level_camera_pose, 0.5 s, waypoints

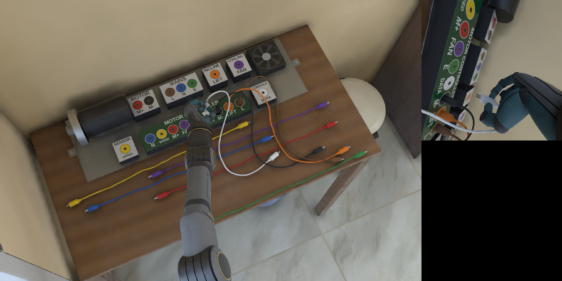R -19 1307 594, 54 50 67, -76 -5 65, 2, tips 15 28 90, 17 48 91, 6 38 52. Base. Camera 1424, -1 94 35, 100 1 0
R495827398554550567424495565002t500500500i500500500m500500500 B500500500

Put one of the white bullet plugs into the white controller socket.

R494837400558544568425498566000t501505498i499494497
